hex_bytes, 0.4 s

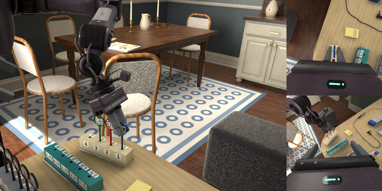R -284 205 524, 71 60 37, 34 17 -93, 110. L -50 406 661, 43 87 -24, -49 0 -87, 16. Camera 520, 1 41 91, 100 -3 0

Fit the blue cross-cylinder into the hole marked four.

800800801800800800000801806801800800800FF3
